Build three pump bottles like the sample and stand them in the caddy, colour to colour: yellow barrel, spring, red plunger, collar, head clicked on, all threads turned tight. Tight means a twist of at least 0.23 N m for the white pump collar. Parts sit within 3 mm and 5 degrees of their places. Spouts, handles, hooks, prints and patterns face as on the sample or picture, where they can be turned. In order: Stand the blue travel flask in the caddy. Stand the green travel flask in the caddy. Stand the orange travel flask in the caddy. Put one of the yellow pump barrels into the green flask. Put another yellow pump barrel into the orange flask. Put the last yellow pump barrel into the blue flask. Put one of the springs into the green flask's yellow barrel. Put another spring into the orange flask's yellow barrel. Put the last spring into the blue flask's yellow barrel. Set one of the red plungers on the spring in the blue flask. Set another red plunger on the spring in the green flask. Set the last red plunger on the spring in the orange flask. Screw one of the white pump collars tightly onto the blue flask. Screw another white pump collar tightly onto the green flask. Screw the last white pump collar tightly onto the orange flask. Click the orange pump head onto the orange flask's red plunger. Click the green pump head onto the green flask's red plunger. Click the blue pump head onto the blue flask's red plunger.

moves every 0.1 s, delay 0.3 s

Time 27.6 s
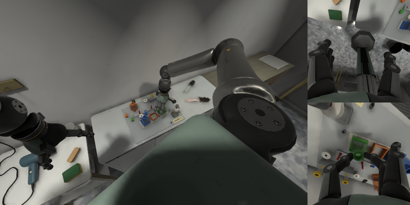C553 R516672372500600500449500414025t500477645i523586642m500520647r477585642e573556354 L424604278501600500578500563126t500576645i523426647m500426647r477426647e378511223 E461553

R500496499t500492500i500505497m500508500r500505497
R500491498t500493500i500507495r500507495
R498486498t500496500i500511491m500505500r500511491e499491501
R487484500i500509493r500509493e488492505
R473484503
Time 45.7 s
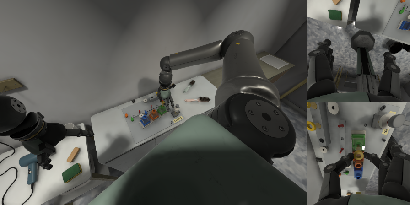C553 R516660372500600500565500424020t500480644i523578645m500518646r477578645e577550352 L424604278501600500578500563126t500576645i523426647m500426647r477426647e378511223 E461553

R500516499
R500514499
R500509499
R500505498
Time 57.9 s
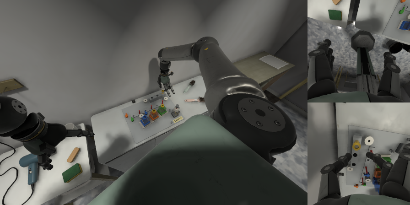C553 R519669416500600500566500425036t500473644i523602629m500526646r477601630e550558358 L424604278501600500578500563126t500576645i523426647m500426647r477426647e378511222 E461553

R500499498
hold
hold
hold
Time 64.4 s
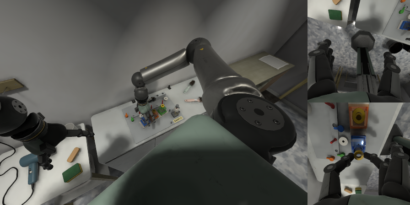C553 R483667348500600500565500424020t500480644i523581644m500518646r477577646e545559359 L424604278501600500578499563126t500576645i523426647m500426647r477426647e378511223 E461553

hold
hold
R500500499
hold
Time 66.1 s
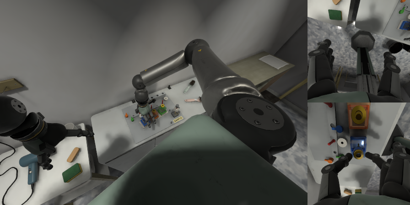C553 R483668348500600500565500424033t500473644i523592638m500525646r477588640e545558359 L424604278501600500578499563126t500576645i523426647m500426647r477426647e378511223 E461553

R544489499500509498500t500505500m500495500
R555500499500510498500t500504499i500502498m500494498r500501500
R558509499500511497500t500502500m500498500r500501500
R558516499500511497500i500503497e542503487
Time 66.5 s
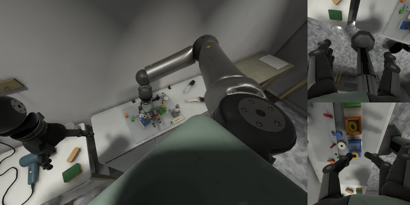C553 R495661348502600500559499419026t500477645i523600631m500521647r477602629e557554358 L424604278501600500578499563126t500576645i523426647m500426647r477426647e378511223 E461553

R556522498500511497500
R551526498500510497500
R543532498500509497500
R532533499500506498500
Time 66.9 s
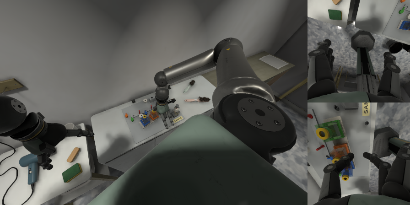C553 R519668348506600499545497411023t500479645i523600631m500519647r477603629e576556352 L424604278501600500578500563126t500576645i523426647m500426647r477426647e377511223 E461553

R519527499500504499500
R507519499
R501511499
R500505499
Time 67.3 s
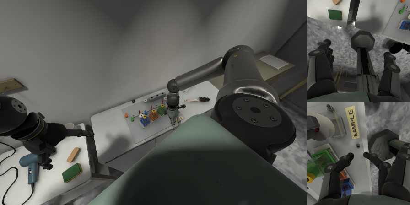C553 R534683348509600498535495406023t500479645i523600631m500519647r477603629e583561349 L423604278501600500578500563126t500576645i523426647m500426647r477426647e377511223 E461553

hold
R500499498
hold
hold
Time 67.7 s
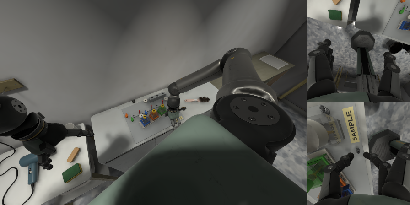C553 R534685348509600498535495406023t500479645i523600631m500519647r477603629e582562349 L424604278501600500578500563126t500576645i523426647m500426647r477426647e378511223 E461553

hold
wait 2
R500504500
R499510500
R499512499
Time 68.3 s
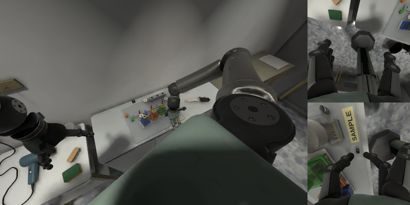C553 R534685348509600498535495406023t500479645i523600631m500519647r477603629e582562349 L424604278501600500578500563126t500576645i523426647m500426647r477426647e378511223 E461553

R500510499t500502500i500502498m500498500
R500506499t500506500m500494500
R500503499
Rt500506500m500494500
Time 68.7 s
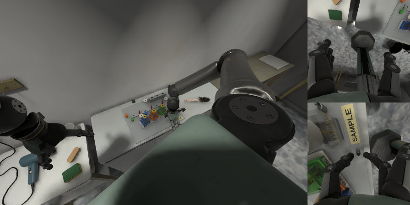C553 R534690348509600498535495406022t500479645i523600631m500519647r477603629e580564350 L424604278501600500578500563126t500576645i523426647m500426647r477426647e378511223 E461553

Rt500506500m500494500
Rt500506500m500494500
Rt500501499m500498499
Rt500503498i500502498m500493497r500499501
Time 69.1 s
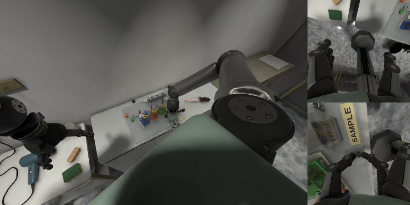C553 R534691348509600498535495406009t500485645i523599632m500512647r477603629e579565350 L424604278501600500578500563126t500576645i523426647m500426647r477426647e378511223 E461553

Rt500506496i500499501m500488494r500496504
Rt500507497i500495504m500489495r500492506
R500499499i500493505r500492506
Ri500493505r500494505
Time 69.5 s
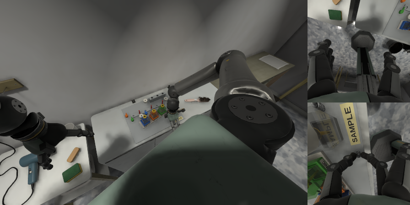C553 R534691348509600498535495406008t500486645i523599633m500511647r477602630e579565350 L424604278501600500578500563126t500576645i523426647m500426647r477426647e378511223 E461553

Ri500494504r500493505
R500498499i500493504r500493504
R500492499i500493504r500493504
R499485500i500494504r500493504
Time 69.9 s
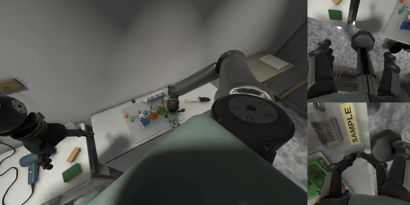C553 R534691348509600498535495406007t500486645i523591638m500511646r477594637e579565350 L424604278501600500578500563126t500576645i523426647m500426647r477426647e378511223 E461553

R497472503i500493503r500493504
R494461507500500498500
R487456516502500496500i500497501r500495503
R481458524502500495500i500497501r500496502
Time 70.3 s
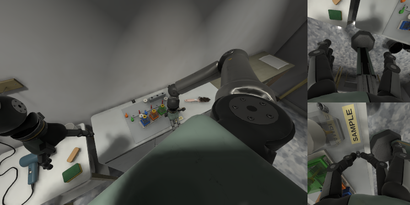C553 R533684349508600498535495406007t500486645i523584643m500511646r477585642e582562349 L424604278501600500578500563126t500576645i523426647m500426647r477426647e378511223 E461553

R476463530503500494500
R474469534503500493500e460487517
R475479531503500493500
R479487526503500494500
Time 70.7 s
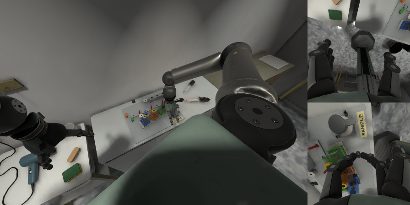C553 R526667359515599501535496406007t500486645i523579644m500511646r477579645e577557352 L423604278501600500578500563126t500576645i523426647m500426647r477426647e377511223 E461553

R487497517502500496500e468494509
R493503509501500498500e476495506
R497503503501500499500
R500503499
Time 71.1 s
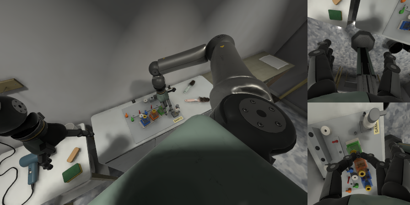C553 R518661370523597504534496406007t500486645i523578645m500511646r477579645e562552357 L424604278501600500578500563126t500576645i523426647m500426647r477426647e378511223 E461553

hold
hold
hold
hold
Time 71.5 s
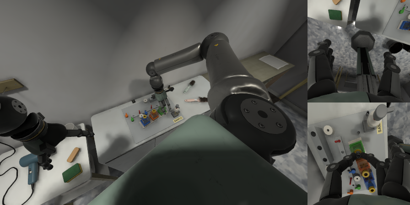C553 R517663372524597505534496406007t500486645i523578645m500511646r477579645e559552358 L424604278501600500578500563126t500576645i523426647m500426647r477426647e378511223 E461553

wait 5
R499500499
R498501499
R497502499
R497502498
R497502498
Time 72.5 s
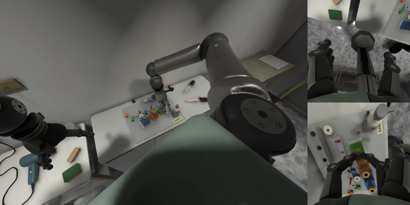C553 R516663372524597505534496406007t500486645i523578645m500511646r477579645e559553358 L424604278501600500578500563126t500576645i523426647m500426647r477426647e378511223 E461553

R498502498
R499502498500500501500
R500501498499500502500
R502501499497500504500
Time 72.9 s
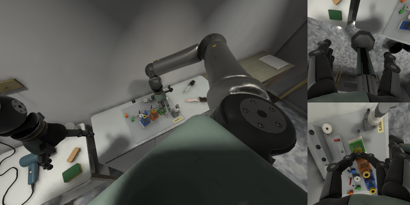C553 R515665372524597505534496406007t500486645i523578645m500511646r477579645e557553358 L424604278501600500578500563126t500576645i523426647m500426647r477426647e378511223 E461553

R503503500496500507500
R503503501496500507500
hold
R500499499499500501500
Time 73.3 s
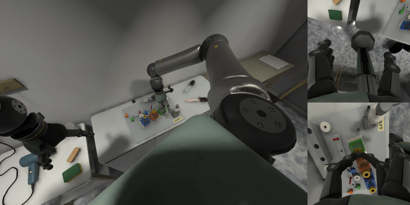C553 R516666372517599501535495406007t500486645i523578645m500511646r477579645e562554357 L424604278501600500578499563126t500576645i523426647m500426647r477426647e378511223 E461553

hold
hold
hold
Rt500505498m500492497r500499500
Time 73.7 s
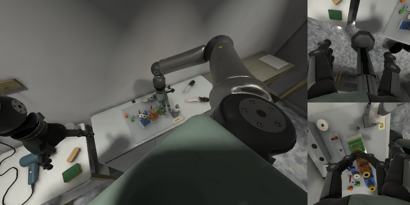C553 R516667372515599499535494406007t500486645i523578645m500511646r477579645e564554357 L424604278501600500578500563126t500576645i523426647m500426647r477426647e378511223 E461553

R501498499t500502499m500497499
Rt500499500m500501500r500501500
Rr500501500
Rt500499500m500501500
Rt500499500
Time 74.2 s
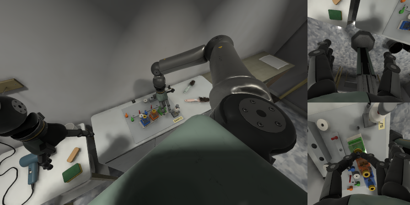C553 R516666372515599499535494406008t500486645i523578645m500511647r477578645e564554357 L424604278501600500578500563126t500576645i523426647m500426647r477426647e378511223 E461553

R500498498t500497500m500502500
R500497498t500494500i500507497m500506500r500507496
R500493499i500513493r500513492
R501489499t500497500i500514492r500514492
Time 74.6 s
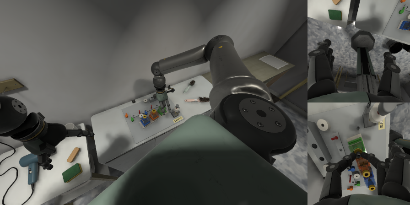C553 R516666372515599499535494406011t500484645i523578645m500513647r477579645e564554357 L424604278501600500578500563126t500576645i523426647m500426647r477426647e378511223 E461553

R505488500500504500500i500513491r500513491
R511491501500509500500i500511492r500512491
R522499504501516500500i500509494r500509493
R529509506501521501500r500507495
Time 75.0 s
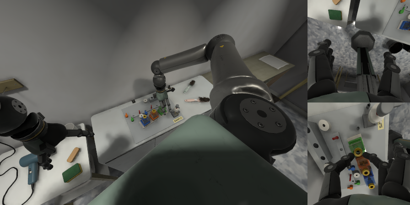C553 R517663372515599499533494406021t500480645i523592637m500519647r477593637e566553356 L424604278501600500578500563126t500576645i523426647m500426647r477426647e378511223 E461553

R531524506501522501500i500504497
R526535505500520501500i500502498r500501499
R517538503500514500500
R509536501501507500500i500502498e489513503
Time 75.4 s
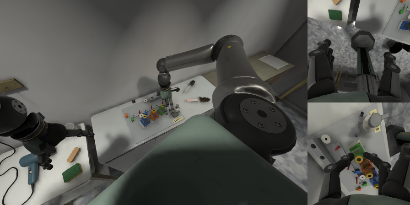C553 R526665375513599496509495401021t500480645i523601631m500519647r477602630e574555353 L424604278501600500578499563126t500576645i523426647m500426647r477426647e378511223 E461553

R503526499501502500500i500503497r500502498
R501516498
R500508498
R501503499r500503497
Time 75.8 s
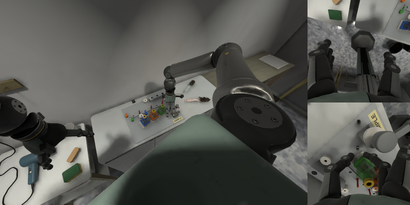C553 R533681376512599494492495400021t500480645i523600632m500519647r477601631e572561353 L423604278501600500578500563126t500576645i523426647m500426647r477426647e377511222 E461553

R500501499
hold
hold
hold
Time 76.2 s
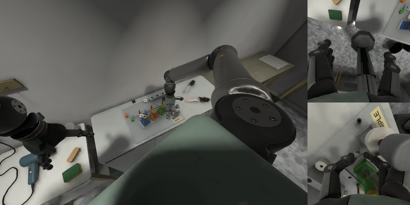C553 R533685376512599494492495400021t500480645i523600631m500519647r477601631e571562354 L424604278501600500578500563126t500576645i523426647m500426647r477426647e378511223 E461553

hold
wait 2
R500504499
R500509500
R500511499
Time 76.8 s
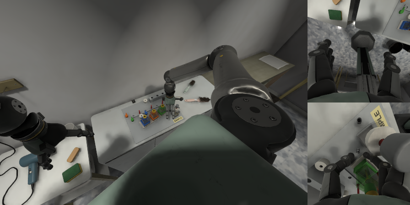C553 R533685376512599494492495400021t500480645i523600631m500519647r477601631e571562354 L424604278501600500578500563126t500576645i523426647m500426647r477426647e378511223 E461553

R500510498t500502500i500502498m500497500r500502498
R500507499t500505500m500494500
R500503499
Rt500505500i500503497m500494499
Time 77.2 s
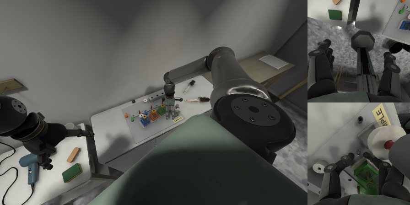C553 R533689376512599494492495400021t500480645i523600631m500519647r477601631e569565354 L424604278501600500578500563126t500576645i523426647m500426647r477426647e378511223 E461553

Rt500505500m500494499
Rt500505500m500494500
Rt500501500m500498500
Rt500503498i500502498m500494497r500501499
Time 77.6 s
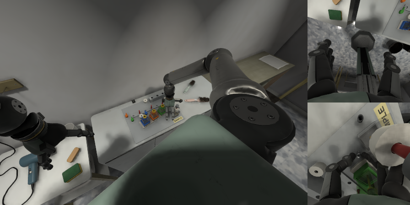C553 R533691376512599494492495400011t500484645i523599632m500513647r477600632e568565354 L424604278501600500578500563126t500576645i523426647m500426647r477426647e378511223 E461553

Rt500505497i500498501m500490494r500498502
Rt500506497i500495504m500490495r500494504
Rt500507497i500494504m500490496r500493505
Rt500507498i500496503r500493505
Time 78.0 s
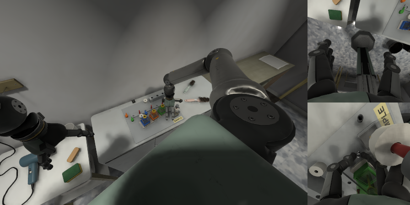C553 R533691376512599494492495400008t500485645i523598634m500511646r477599633e568565354 L424604278501600500578500563126t500576645i523426647m500426647r477426647e378511223 E461553

Ri500498502r500493504
R500497499r500493504
R500491499r500493504
R499483498i500499500r500493504
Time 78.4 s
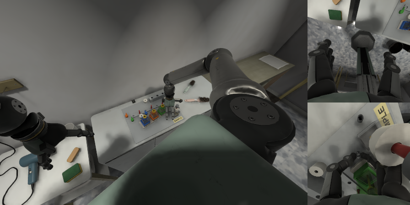C553 R533691376512599494492495400007t500486644i523589640m500511646r477592638e568565354 L424604278501600500578500563126t500576645i523426647m500426647r477426647e378511223 E461553

R498469498i500498501r500493504
R495456497500501499500i500497502r500494503
R488448493500501498500i500495503
R480445489500500497500
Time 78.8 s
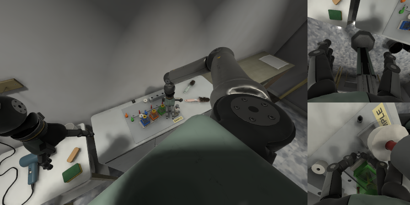C553 R533686376512599494492495400007t500486645i523589640m500511646r477584642e572562354 L424604278501600500578500563126t500576645i523426647m500426647r477426647e378511223 E461553

R471452484500500495500i500498501r500498501e481481508
R462461480500500494500i500499501e462480513 Le500501501
R454475477499500492500e444479516
R451488475499500492500e433484513
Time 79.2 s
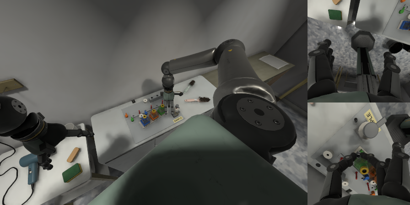C553 R526664373515599495491496401007t500486645i523584643m500511646r477579645e571553354 L423604278501600500578500563126t500576645i523426647m500426647r477426647e377511223 E461553

R458503478500500493500i500503498e437497507
R466512481500500495500e446502503
R481516488500500497500e462504500
R491514494e477503499
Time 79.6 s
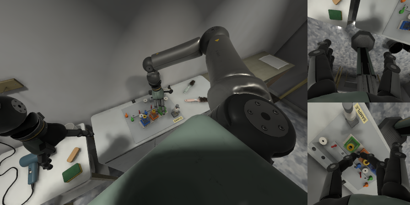C553 R507656364525597494491496401007t500486645i523584643m500511646r477578645e547547359 L424604278501600500578500563126t500576645i523426647m500426647r477426647e378511223 E461553

R498509498500500500500i500499500e490504500
R500504499
R501501499
Ri500496502
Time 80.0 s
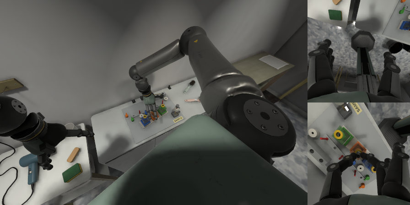C553 R500662359529596494490497401007t500486645i523587641m500511646r477578645e537548359 L424604278501600500578499563126t500576645i523426647m500426647r477426647e378511223 E461553

Ri500495503
hold
hold
hold
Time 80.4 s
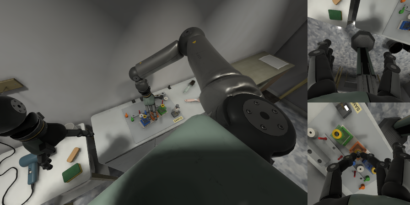C553 R500663359529596494490497401007t500486645i523583643m500511646r477578645e537549359 L424604278501600500578499563126t500576645i523426647m500426647r477426647e378511223 E461553

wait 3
R500500499
R499501500
R498501500
R498501500
R499502500
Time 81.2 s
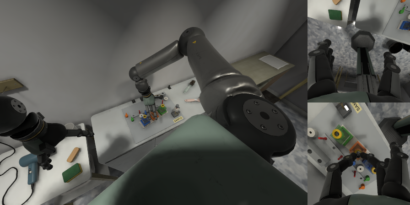C553 R500663360529596494490497401007t500486645i523581644m500511646r477578645e536549359 L424604278501600500578499563126t500576645i523426647m500426647r477426647e378511223 E461553

R499502499
R498502499
R498502499
R499502499500500501500
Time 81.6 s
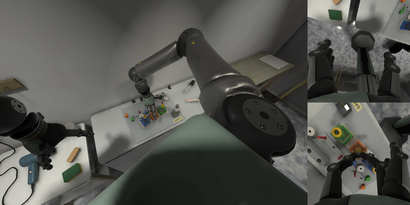C553 R499664360529596494490497401007t500486645i523581644m500511646r477578645e535550359 L424604278501600500578499563126t500576645i523426647m500426647r477426647e378511223 E461553

R500501499500500502500
R502501499500500505500
R504503499500500509500
R505503499500500509500
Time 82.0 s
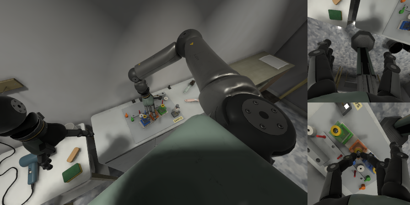C553 R498665360528596494490497401007t500486645i523581644m500511646r477578645e536550359 L424604278501600500578499563126t500576645i523426647m500426647r477426647e378511223 E461553

R503501498500500505500
hold
hold
hold
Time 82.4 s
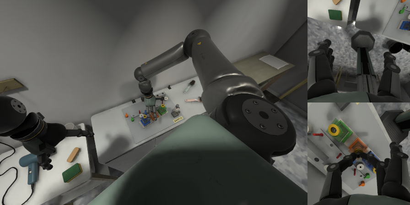C553 R499666360518598494491496401007t500486645i523581644m500511646r477578645e544550359 L424604278501600500578500563126t500576645i523426647m500426647r477426647e378511223 E461553

hold
R501499499
hold
Rt500504498m500495498
